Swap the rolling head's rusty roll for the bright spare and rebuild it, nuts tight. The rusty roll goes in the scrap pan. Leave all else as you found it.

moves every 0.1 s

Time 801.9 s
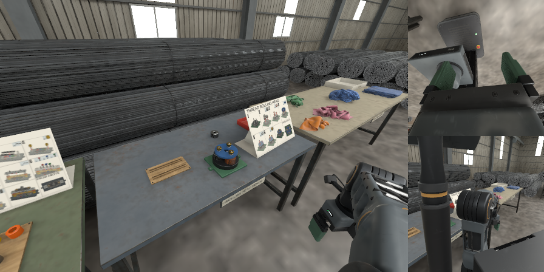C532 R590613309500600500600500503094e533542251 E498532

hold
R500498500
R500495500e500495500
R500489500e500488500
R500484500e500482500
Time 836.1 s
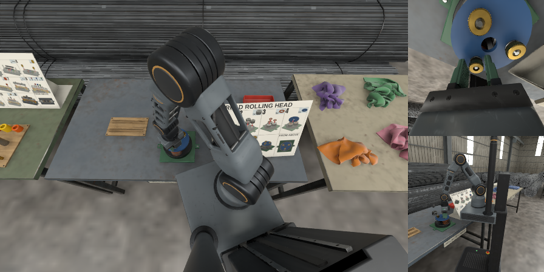C562 R466673330500600500579500561034e494546307 E480563

R501500500500560500500
R501500501500561500500
R500500500500561500500
R500500500500560500500
R500500500499560500500
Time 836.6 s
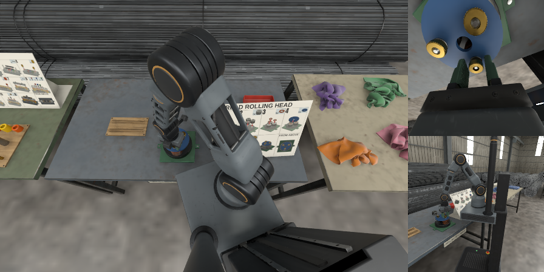C562 R467673330500600500589500455034e494546307 E480563

R500500500499560500500
R500500500500556500466
R500500500500535500500
R500499500500514500500
hold
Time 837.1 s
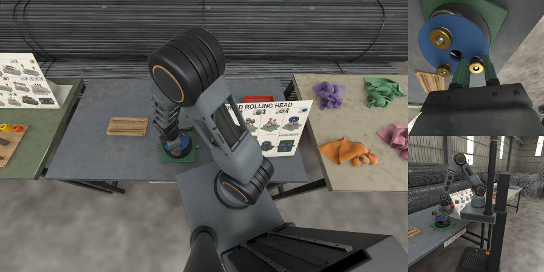C562 R466673330499600500543500410029e494546307 E480563

R500500500
hold
R500500500500496500500
R500500500500475500500
R500500500500452500500
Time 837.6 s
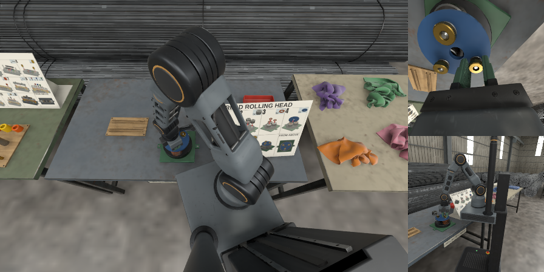C562 R466673330500600500564500423025e494545307 E480563

R500500500500442500500
R500500500500439500500
R500500500500440500500
R500500500500440500500
R500500500500440501500
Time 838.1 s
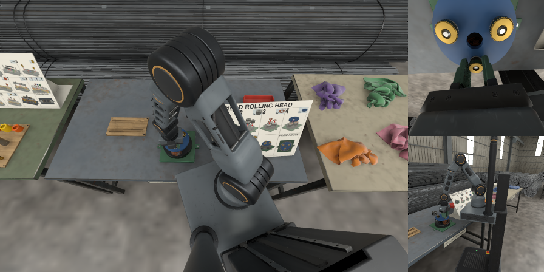C562 R466672330500600500597500523025e494545307 E480563

R500500500500440501500
R500500500500439500500
R500500500500439500500
R500500500500440501500
R500500500500440501500
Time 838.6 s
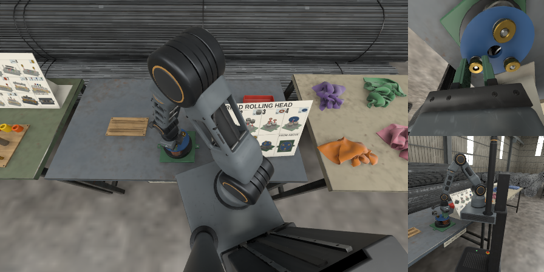C562 R466672330500600500521500598025e494545307 E480563

R500500500500440500500
R500500500500440500500
R500500500500440500500
R500500500500440500500
R500500500500439500500
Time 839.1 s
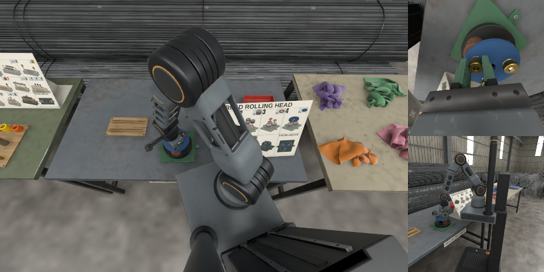C562 R466672330500600500421500562025e494545307 E480563

R500500500500439500500
R500500500500440500500
R500500500500439500500
R500500500500439500500
R500500500500444500510
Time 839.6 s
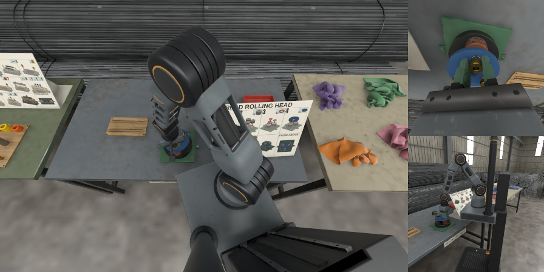C562 R466672330500600500406500466025e494545307 E480563

R500500500500465500509
R500500500500487500500
hold
hold
hold
hold
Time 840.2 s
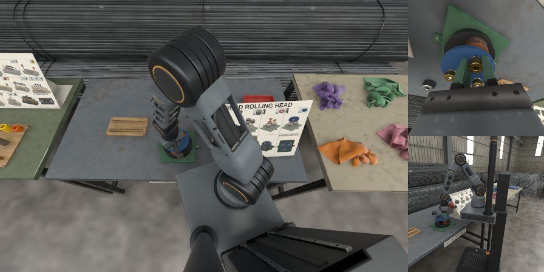C562 R466672330500600500421500439029e494545307 E480563

hold
hold
hold
R500500501500524500500
R500500501500549500500
R500500500500560500500
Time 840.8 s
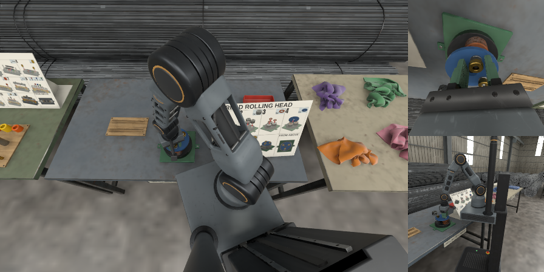C562 R466672330500600500405500470034e494545307 E480563

R500500500500560500500
R500500500500561500500
R500500500500561500500
R500500500500560500500
R500500500500561500500
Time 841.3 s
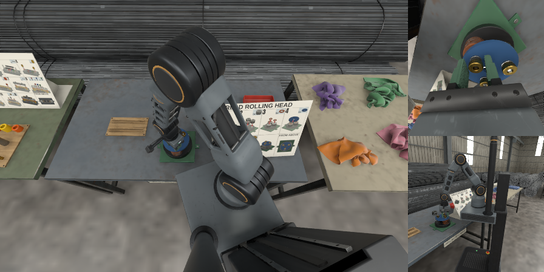C562 R466672330500600500423500564034e494545307 E480563

R500500500500561500500
R500500500499560500500
R500500500499560500500
R500500500500560500500
R500500500500561499500
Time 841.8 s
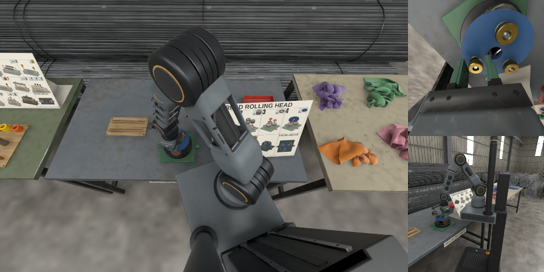C562 R466672330500600500535500594034e494545307 E480563

R500500500500560499500
R500500500500561500500
R500500500500561500500
R500499500500560500500
R500500500500560500500
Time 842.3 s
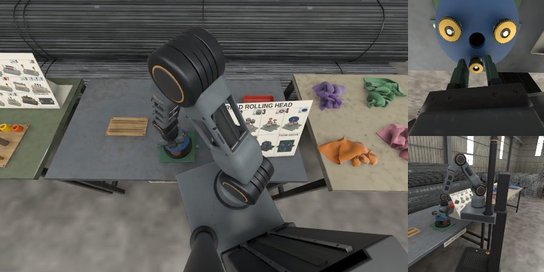C562 R466672330500600500600500510034e494545307 E480563

R500500500500561500500
R500500500500561500500
R500500500500560500500
R500500500500561500500
R501500500500561500500
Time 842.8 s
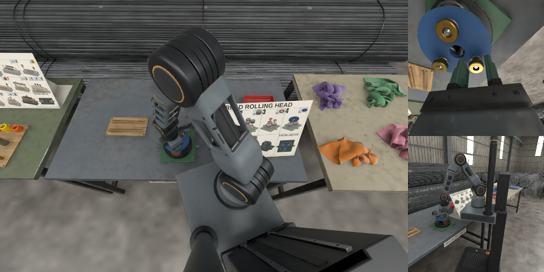C562 R466672330500600500552500415034e494545307 E480563

R500500500500557500466
R500500500500535500500
R500500500500514500500
hold
hold
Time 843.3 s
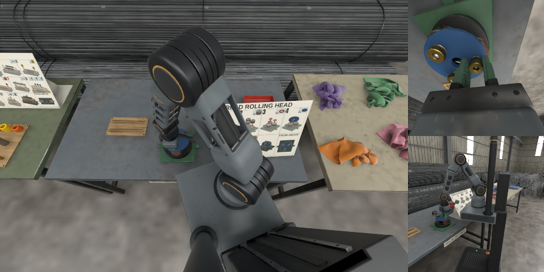C562 R466672330499600500500500400026e494545307 E480563

hold
hold
hold
R500499500500475500500
R500499500500450500500
R500499500500440500500
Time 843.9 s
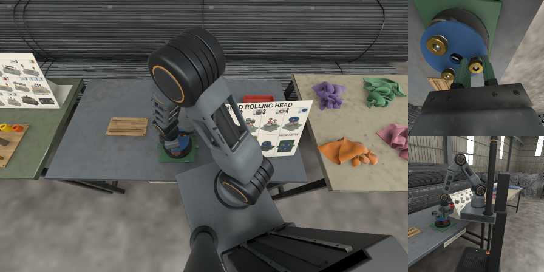C562 R466672330500600500535500406026e494545307 E480563

R500499500500439500500
R500499500500439500500
R500499500500440500500
R500499500500439500500
R500499501500439500500
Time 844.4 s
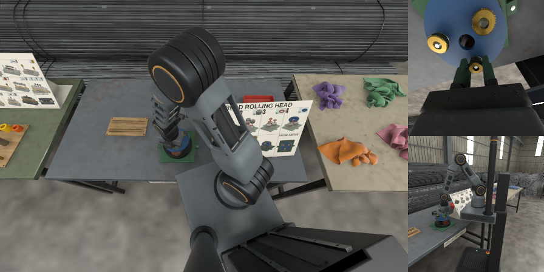C562 R466672330500600500599500490026e494545307 E480563

R500499501500439500500
R500499501500440501500
R500499500500439501500
R500499500500440500500
R500499500500439500500
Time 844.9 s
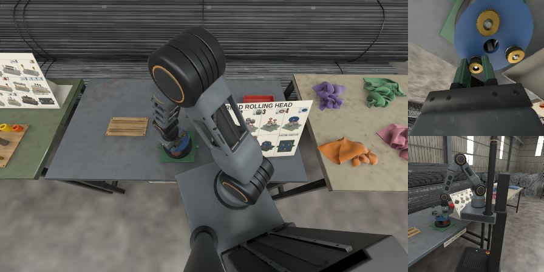C562 R466672330500600500561500579026e494545307 E480563

R500499500500440500500
R500499500500440500500
R500499500500439500500
R500499500500439500500
R500499500499439500500
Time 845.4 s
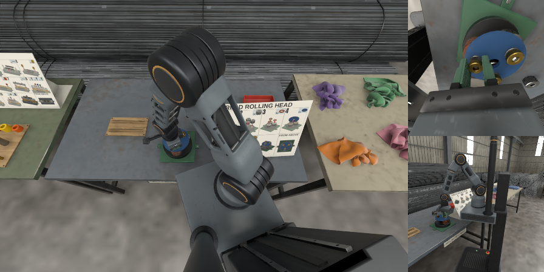C562 R466672330500600500446500584026e494545307 E480563

R500499500499440500500
R500499500500440500500
R500499500500439500500
R500499500500440500500
R500497500500439500500
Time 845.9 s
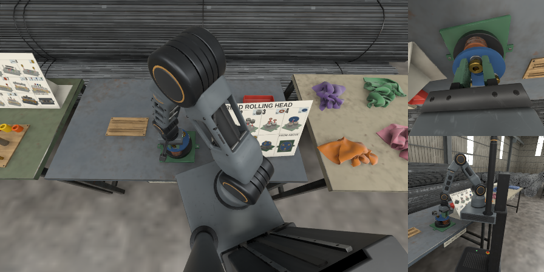C562 R466672330500600500400500500026e494545307 E480563

R500496500500443500500
R500497500500464500500
R500499500499486500500
hold
hold
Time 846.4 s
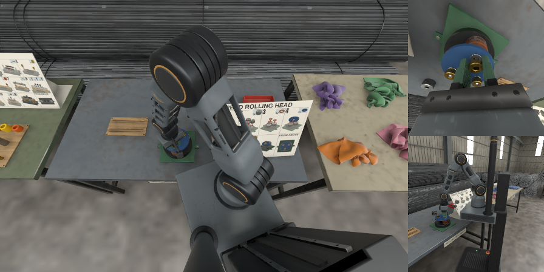C562 R466671330500600500421500438026e495545307 E480563

R500487500500502500500
R497476498500507500500
R488476493501524500500
R479485489500542500500
R472496489500553500500
